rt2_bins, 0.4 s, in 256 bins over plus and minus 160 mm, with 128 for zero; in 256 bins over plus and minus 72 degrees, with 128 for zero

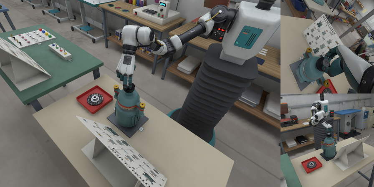R 564 -436 303, 0 0 -100, 94 35 0, 22, tips 15 28 124, 24 65 125, 5 64 124, -10 41 58, -21 41 53. Base. Camera 1012 -171 770, -64 -28 -71, -48 87 8

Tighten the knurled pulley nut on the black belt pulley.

0 128 128 128 128 128 98 237 128 128 128 128 128 128 128 128 128 127 129 128 128 129 127 128 128 128
